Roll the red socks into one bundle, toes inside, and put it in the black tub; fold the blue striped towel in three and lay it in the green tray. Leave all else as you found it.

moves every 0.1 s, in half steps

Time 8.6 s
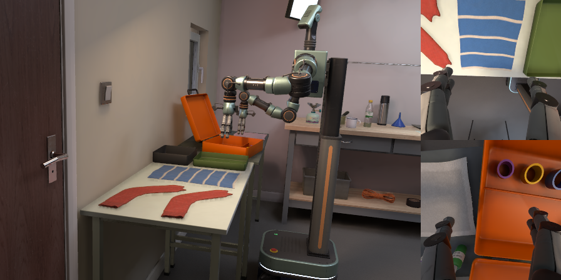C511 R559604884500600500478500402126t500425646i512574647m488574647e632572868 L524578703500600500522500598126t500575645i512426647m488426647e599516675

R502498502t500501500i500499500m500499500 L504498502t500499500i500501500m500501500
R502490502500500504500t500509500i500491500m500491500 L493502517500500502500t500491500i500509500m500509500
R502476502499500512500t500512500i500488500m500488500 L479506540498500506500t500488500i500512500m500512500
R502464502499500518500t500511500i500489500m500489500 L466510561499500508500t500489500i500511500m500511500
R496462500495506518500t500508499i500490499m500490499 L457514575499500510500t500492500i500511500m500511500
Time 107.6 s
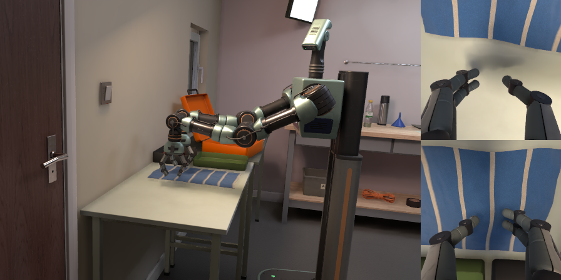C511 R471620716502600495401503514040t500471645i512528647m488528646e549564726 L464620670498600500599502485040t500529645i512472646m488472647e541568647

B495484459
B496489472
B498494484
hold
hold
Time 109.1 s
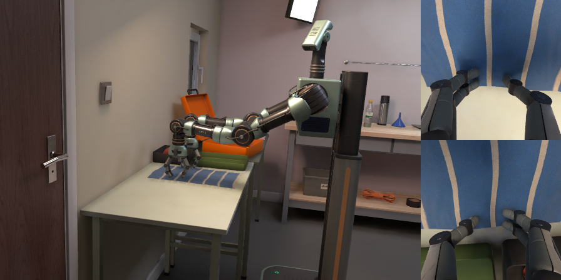C511 R478630736499600499403499523040t500471645i512528647m488528646e558568738 L466630688499600501597502477040t500529645i512472646m488472647e542570659

R504522504 L504522496
hold
Rt500500501
hold
Rt500503501i500496500m500497501 Lt500496500i500504500m500504500
R504506502t500504500i500495500m500496500 Li500505500m500505500
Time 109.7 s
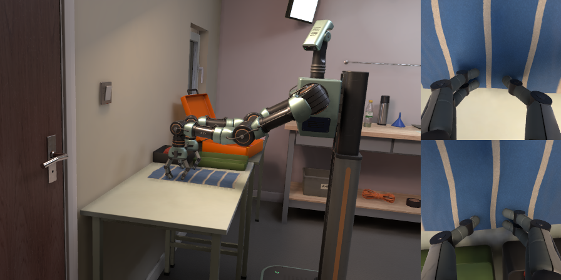C511 R478631736499600500403499522039t500472645i512527647m488528646e558568738 L466631688498600501597502477039t500529645i512472646m488472647e541570658

Rt500504500i500495500m500495500
Rt500505500i500495500m500495500 Lt500496500i500505500m500505500
Ri500495500m500495500 Lt500496500i500505500m500505500
Rt500504500i500495500m500495500 Lt500496500i500505500
Rt500504500i500495500m500495500 Lt500496500i500505500m500504500
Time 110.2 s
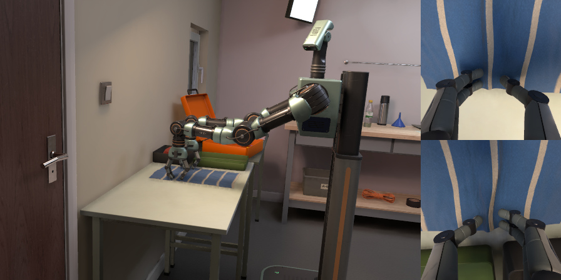C511 R478631736499600500403499522026t500477645i512520647m488521646e558568738 L466631688498600501597502477028t500524645i512480646m488479646e541570658

Rt500504500i500495500m500496500 Lt500496500i500505500m500504500
Ri500495500m500496500 Lt500496500i500505500m500504500
Rt500503501i500495500m500496500 Lt500496500i500505500m500504500
Rt500503501i500495500m500496500 Lt500496500i500505500m500504500
Rt500503500i500495500m500496500 Lt500496500i500505500
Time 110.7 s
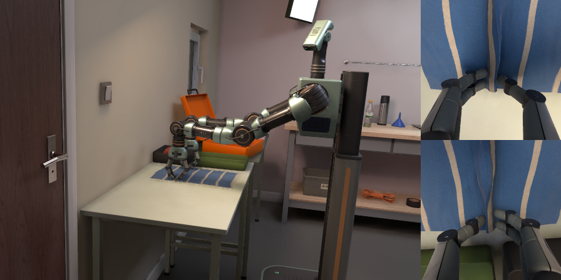C511 R478631737499600500403499522014t500483645i512513647m488515646e558568738 L466631688498600501597502477017t500520645i512486646m488485646e541570658

Rt500504500i500495500m500496500 Lt500496500i500505500m500504500
Rt500504500i500495500m500496500 Lt500496500i500505500
Ri500495500m500496501 Lt500496500i500505500m500503500
Rt500504501i500495500m500496501 Lt500496500i500505500m500503500
Rt500499500i500494500m500495500 Lt500496500i500505500m500503501
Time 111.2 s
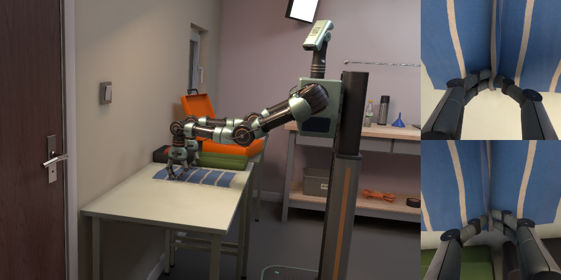C511 R478631737498600500403498522006t500486646i512508647m488511647e558568738 L466631688498600501597502477007t500515645i512493647m488489646e541570658

Ri500494500m500494500 Lt500495500i500505500m500503501
Rt500502499i500499499m500497499 L504506498t500495500i500505500m500504500
Rt500515494i500491495m500489495 Lt500495500i500505500m500504500
Rt500527487i500483490m500481490 Lt500495500m500505500
Rt500533480i500477486m500474486 Lt500499499i500501499
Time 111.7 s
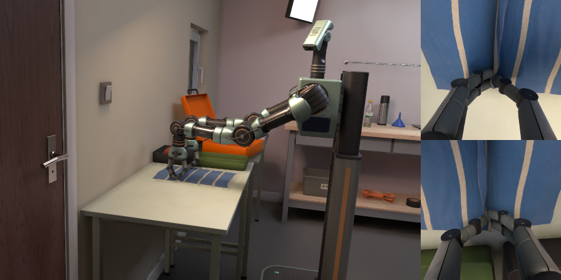C511 R478631736498600501403498522001t500487645i512502645m488508646e558568737 L466631688498600501597502477000t500512646i512496647m488493647e541570658

Rt500530481m500479488 Lt500499499i500501499m500506500
Rm500479488 Lt500492497i500507497m500505498
Rt500529482i500478487 Lt500479490i500516492m500514493
Lt500469482i500525486m500521487
R504500502 L504504498t500467479i500527484m500524485
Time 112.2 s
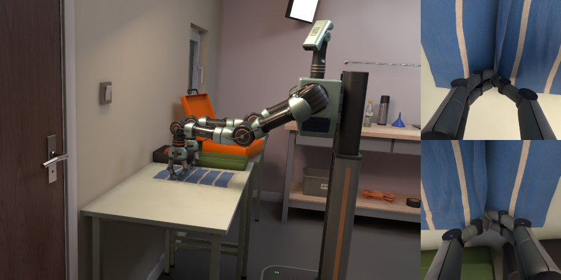C511 R478631736498600500403498522000t500490644i512502645m488504644e558568737 L466631688498600501597502477000t500510646i512497647m488497646e542570658

R504486502498502502500 L502490498498500500500
R506468500496504502500 L502470498498502500500
R510446499492506505500 L500446498498506502500
R514428497488508507500 L498428498498510502500
R518414495483510511500 L494414498498512504500
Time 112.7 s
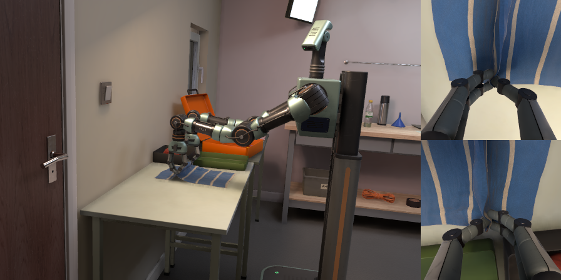C511 R479622736495600495404497526000t500491644i512502645m488504644e561573736 L465622688497600500596503473000t500508645i512497647m488498645e542570659

R518406495477514514500 L490406497500516504500
R520408495473516514500 L490408499500518504500
R520418493473516514500 L490416499498518504500
R520426493473514516500 L490426499498518504500
R519430491471514518500 L490430499498516504500
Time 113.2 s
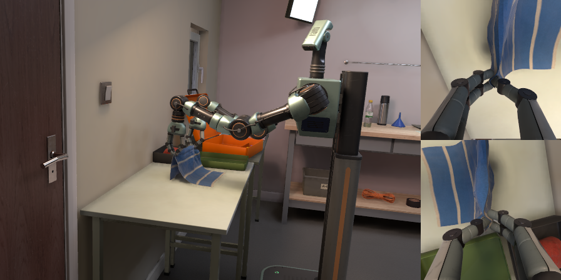C511 R482601733480595475409491540000t500491644i512502645m488504644e566579738 L462601688494600500591506459000t500508645i512497647m488498645e538563661

R519434491469514518500 L490434499498516504500m500521487
R519436491469512516500 L490434499498518504500
R519436491471512512500 L490436501498518504500
R519432489471514510500 L490432501498520504500
R519430485468516506500 L488430501498522504500
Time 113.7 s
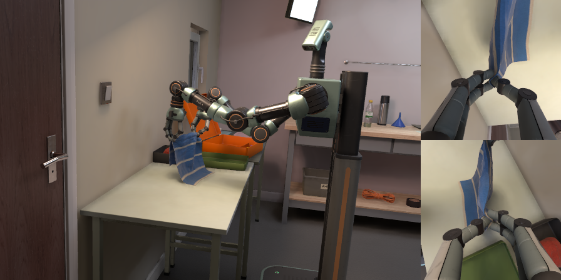C511 R486584730464582456416491553000t500491643i512502645m488504644e570584743 L459584689490600501583508445000t500508645i512497647m488498645e534554661

R521428484468518504500 L488428501498522504500
R521424482468520502500 L486426501498524506500
R522424478470520500500 L488424503498526506500
R522422476470522500500 L486422503498528506500
R522422474472522500500 L486424505499528508500
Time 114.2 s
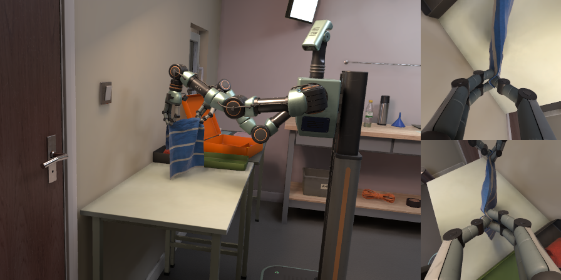C511 R491566724453568443427506568000t500491643i512502646m488504644e570585745 L455565690486599502569511428000t500508645i512498646m488498645e531540661

R522424474472522500500 L488428505499526508500
R520430476474522502500 L490434505498524506500
R515452485482514501500 L494454502500516504500
hold
R504494498498500500500
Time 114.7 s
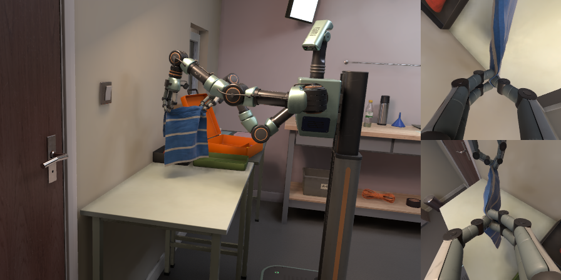C511 R494552720444557440437518576000t500492643i512502646m488504644e570584741 L453552692483598504556513418000t500508645i512498646m488498645e530529661

hold
hold
L502500496
hold
hold
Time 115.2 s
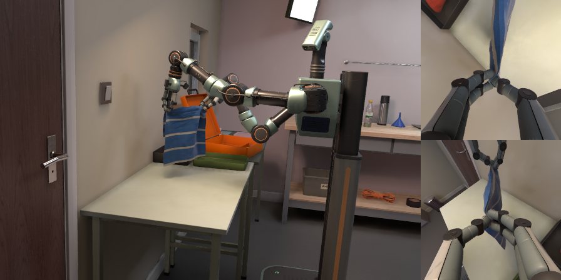C511 R494553720444557440437518576000t500492643i512502646m488504644e570584741 L453552692483598504556513418000t500508645i512498646m488498645e530529661

hold
B499503494
B498508484
B496514471
B494520459
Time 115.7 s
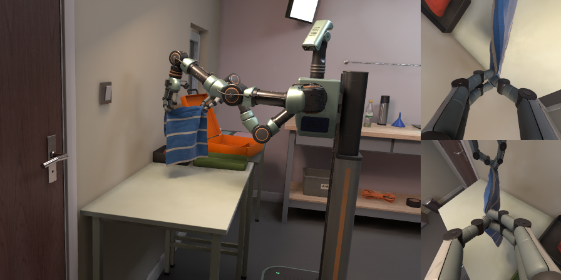C511 R495553722443557442440518577000t500492643i512502646m488504644e572584741 L453552695483598505553513416000t500508645i512498646m488498645e529529662

B493525449
B492529440
B492533432
B491536426
B491538421
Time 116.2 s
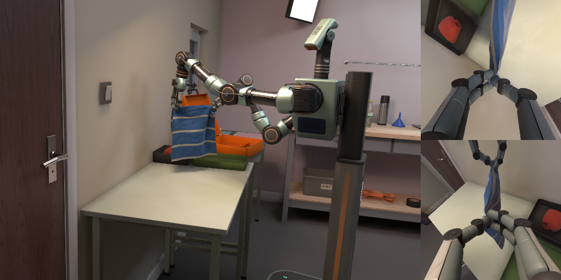C511 R508553736431557456459518589000t500492643i512502646m488504644e587584736 L461552719484598508532513406000t500508645i512498646m488498645e527529670

B491540418
B491540418
B491539421
B491538421
B492535428
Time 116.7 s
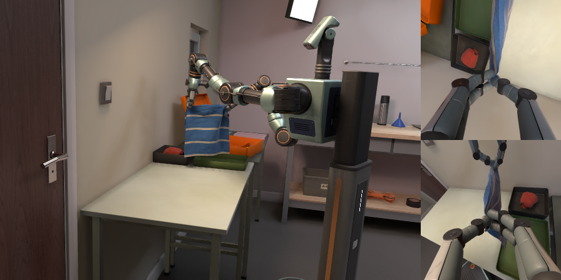C511 R527553748421557478487518597000t500492643i512502646m488504644e603584727 L478552746488598513504513401000t500508645i512498646m488498645e526529680

B492531434
B493527443
B494523452
B495518463
B496512474
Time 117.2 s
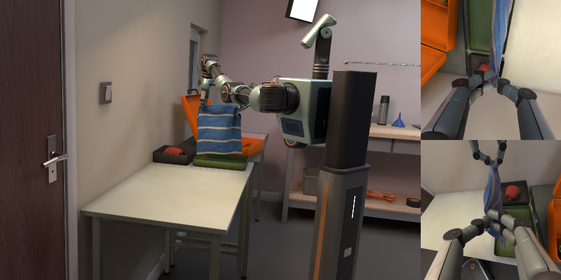C511 R542553754418557494506518598000t500492643i512502646m488504644e612584718 L493552761490598515485513402000t500508645i512499646m488498645e528529687

B498506486
hold
hold
hold
hold
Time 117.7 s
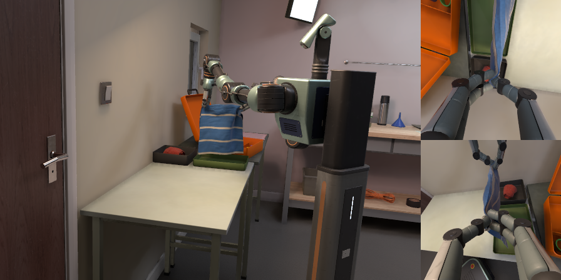C511 R544553755418557496508518598000t500492643i512502646m488504644e613584716 L495552763491598515482513402000t500508645i512499646m488498645e528529688

hold
R502498496 L502498496
R502502498498500500500 L502502496
R502524502490494497500 L502528498502500498500
R502548504479488491500 L502556502504502496500
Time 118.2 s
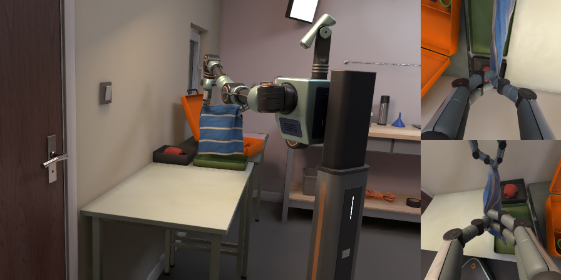C511 R544555754419558494507521598000t500492643i512502646m488504644e614584717 L495553763491598516482514403000t500508645i512499646m488498645e528531688

R503564508475486490500 L502572506504502496500
R503564514477488488500 L503570510506502496500
R506556526493492482500 L506560524514502501500
R509548537506498477500 L509552535520502505500
R509544545514502475500 L511550543525500508500
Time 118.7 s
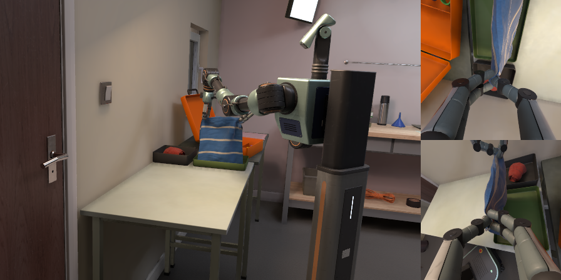C511 R544570760429567481504531595000t500492643i512502646m488504644e619584722 L496570769493597524481523405000t500508645i512499646m488498645e530544686

R509544547518504475500 L511548545525500508500
R509544547520504474500 L511548545525500508500
R510544549520504472500 L511548547527500508500
R509542547518504471500 L511544545525500508500
R507538544518504467500 L511542541523500506500
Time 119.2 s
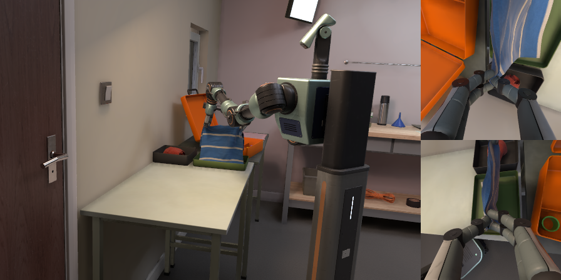C511 R547583773446584494512514598000t500492643i512502646m488504644e615580723 L499583782486588545479541411000t500508645i512499646m488499645e536556685

R505536540513504465500 L509540537523500506500
R505534538511504463500 L508538533521500507500
R505532536509504461500 L508534531519500507500
R504528532507504461500 L506530532518500505500
R504528532505504462500 L506532532518502505500
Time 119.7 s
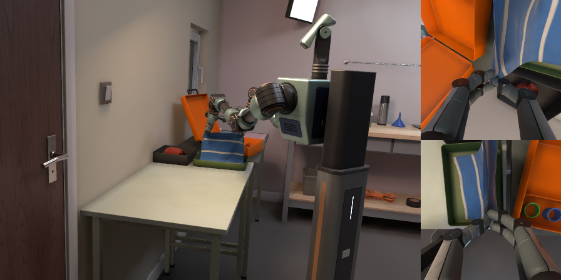C511 R549592783475597504518501598000t500492643i512502646m488504644e608571725 L501592792482579559477555420000t500508645i512499646m488499645e539561684

R504532530505502462500 L506532528516502505500
R503536512500500468500 L503538510506500504500
R499542488496500474500 L499544488498500500500
R495544464491500483500 L493542464488500497500
R492544450487500491500 L490540449480500495500
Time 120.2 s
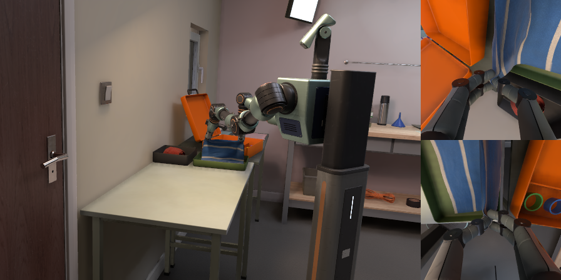C511 R548603784500600501518499598000t500492643i512502646m488504644e602562727 L501603793481577561476557421000t500508645i512499646m488499645e540564682

R492542444486500497500 L488538443475500494500
R494542442484500499500i500478486 L488540443475500494500
R494542442482500499500 L488540443475500492500
R494546442480500501500 L488542443475500492500
R492546444480500503500 L486540443477500494500
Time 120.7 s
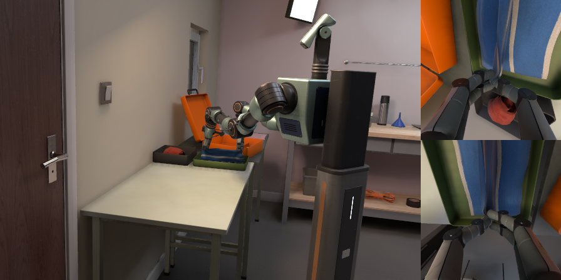C511 R546613772501599489518511598000t500492643i512502646m488504644e602567722 L499613781486588546479542412000t500508645i512499646m488499645e537567680

R494544446478500508500 L488540445477500494500
R494542448478500508500 L490540447477500494500
R496540450479502510500 L490538449479500493500
R495536454480502507500 L491534453482500495500
R497532460484500507500 L493528460484500495500
